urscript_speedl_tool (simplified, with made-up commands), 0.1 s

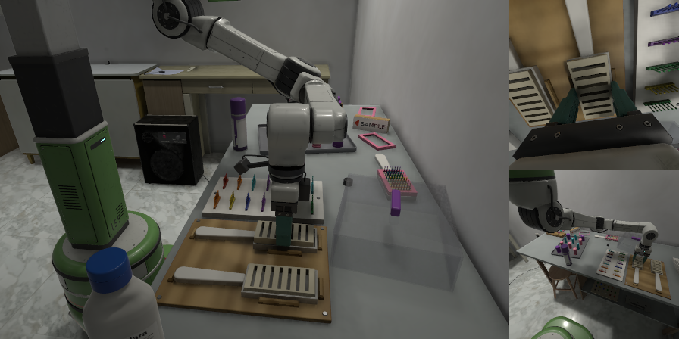R 48 427 576, -1 100 0, 15 0 99, 59. Base. Camera 1314, -1 45 89, 100 3 0

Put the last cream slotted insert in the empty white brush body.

speedl(in_tool([-0.002, 0.003, -0.017, 0.17, -0.11, -0.04]), a=5)
rq_move(109)
set_base([0.000, 0.000, 0.00])
